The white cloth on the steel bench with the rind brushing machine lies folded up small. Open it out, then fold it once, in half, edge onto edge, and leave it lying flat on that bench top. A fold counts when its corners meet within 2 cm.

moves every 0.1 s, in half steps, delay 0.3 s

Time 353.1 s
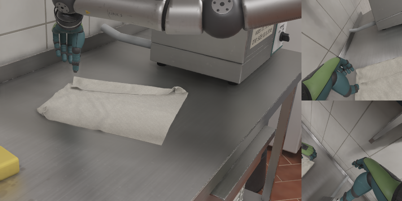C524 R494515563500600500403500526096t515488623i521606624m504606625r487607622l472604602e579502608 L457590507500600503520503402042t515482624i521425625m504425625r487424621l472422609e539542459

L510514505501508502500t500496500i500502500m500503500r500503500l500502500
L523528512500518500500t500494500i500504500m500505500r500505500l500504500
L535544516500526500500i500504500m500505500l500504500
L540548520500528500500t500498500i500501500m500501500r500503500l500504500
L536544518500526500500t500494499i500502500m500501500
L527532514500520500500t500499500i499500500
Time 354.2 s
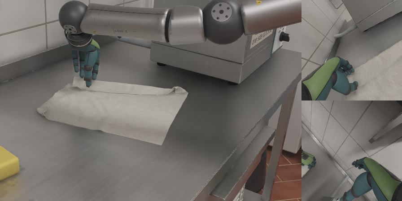C524 R494515563500600499403500526096t515488623i521606624m504606625r487607622l472604602e579502608 L467603512500600503494503400029t515474624i521430625m504430625r487430621l472428609e541547463

hold
hold
Lr500504500l500504500
Lt500496500i500502500m500501500r500506500l500506500
Lt501492498i500504499m500502499
Lt501489498i500505499m500503499
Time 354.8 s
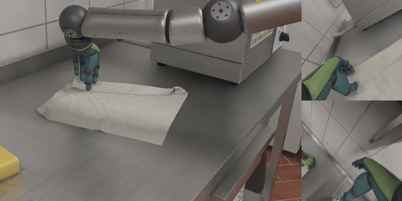C524 R494515563500600499403500526096t515488623i521606624m504606625r487607622l472604602e579502608 L467605512500600503494503400030t515475624i521431625m504431625r487430621l472428609e541546465

Li500505499m500504499r500502500l500502500
hold
Lt500497499i500503500m500503500r500502500l500502500
Lt499506502i500498501m500500501
Lt499504502i500501501m500503501
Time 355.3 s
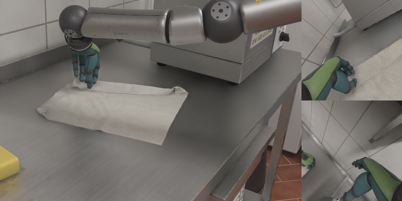C524 R494515563500600499403500526096t515488623i521606624m504606625r487607622l472604602e579502608 L467605512500600503494503400014t516465622i521437624m504435624r487437621l472435609e541546465

Lt499505502i500498501m500499501r500502500l500502500
Lt500497500i500502500m500501500r500503500l500503500
Lt501491498i500505499m500502499r500503500l500503500
Lt501490497m500503499
Lt500492498i500504499m500503499r500502500l500502500
L500498500t500496499
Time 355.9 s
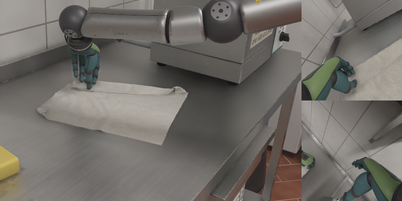C524 R494515563500600499403500526096t515488623i521606624m504606625r487607622l472604602e579502608 L467605512500600503494503400016t515468624i521437625m504436625r487440621l472438609e541546465

Lt499507503i500498501m500500501l500503500
Lt499504503i500501501m500503501r500505500l500506500
hold
Lt500497500i500504500m500505500r500505500l501506500
Lt500495500i500504500m500505500r500505500l501506500
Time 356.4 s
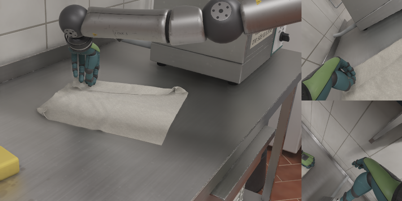C524 R494515563500600499403500526096t515488623i521606624m504606625r487607622l472604602e579502608 L467605512500600503494503400003t516459622i521442624m504440624r488443621l472441609e541547464

Li500504500m500505500r500505500
Lt500496500i500504500m500505500r500504500
Lt500495500i500505500m500505500
Li500505500m500505500
Lt500495500i500506499m500504500
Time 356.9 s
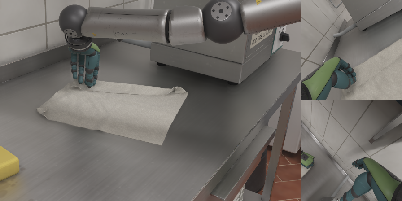C524 R494515563500600499403500526096t515488623i521606624m504606625r487607622l472604602e579502608 L467605512500600503494503400000t515459624i521446625m504446625r487451622l472451610e541547464

Lt500494498i499505498m500502499
Lt501487496i499509497m500505498
Lt502482494i499509496m501506497
Lm501505498
hold
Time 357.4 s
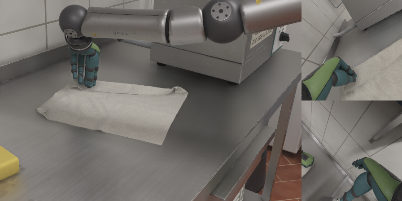C524 R494515563500600499403500526096t515488623i521606624m504606625r487607622l472604602e579502608 L467605512500600503494503400000t515458626i522450626m504451626r487453622l473451609e541547464

hold
hold
L498498501
L499490505
L500484512
L502480511
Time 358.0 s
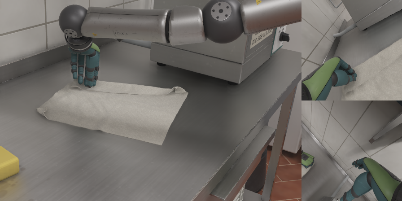C524 R494515563500600499403500526096t515488623i521606624m504606625r487607622l472604602e579502608 L467605512500600503494503400000t515456625i523449626m504452626r487453622l473451609e541547464

L501482509
L500492504
Lt500501499i498501500m500498499r500496500l500496500
hold
Lr500497500
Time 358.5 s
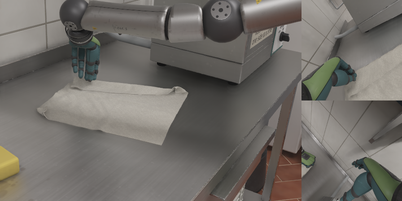C524 R494515563500600499403500526096t515488623i521606624m504606625r487607622l472604602e579502608 L467601514500600503494503400000t515456625i523449626m504452626r487453622l473451609e541546464

Lt501497499i500503499
Lt501496499i500503499
hold
Lt501496499
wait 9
Li500502499m500501500
hold
hold
hold
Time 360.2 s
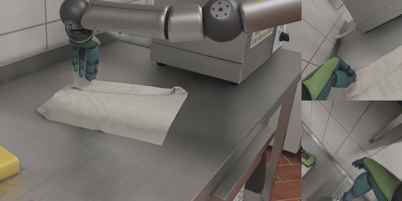C524 R494515563500600499403500526096t515488623i521606624m504606625r487607622l472604602e579502608 L467601515500600503494503400000t514458625i521448626m504450625r487449622l473447609e541546465

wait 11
L489504497500502500500t500498499i500501500m500499500r500499500l500499500
L485504498500504500500t500506500i500494501m500492501r500492501l499493500
L493500500t500516500i500485500m500487500r500483501l500487500e491436550
Lt501520500i499483500m500485500r500480500l499482500e497470523
Li499484499m500488499r500487499l500486500
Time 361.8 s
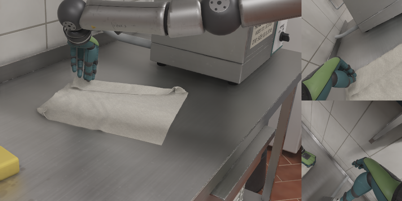C524 R494515563500600500403500526096t515488623i521606624m504606625r487607622l472604602e579502608 L465601514500600504493504400000t515458625i522447626m504449625r487448622l473447609e540543467

Li499492499m500490500r500494499l500491500
Lt500503500i500497499
hold
hold
L490504499500486500500e506538471
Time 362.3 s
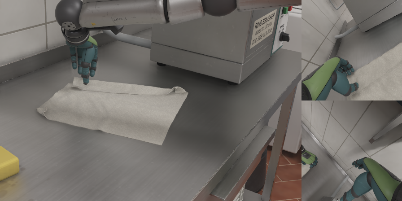C524 R494515563500600499403500526096t515488623i521606624m504606625r487607622l472604602e579502608 L465601514500600504492504400035t515478625i521428625m504430625r487428621l472426610e538535473

L482506497500472500500
L477510493500468500500
L478508495500470500500
L487508498500482500500
L496510498
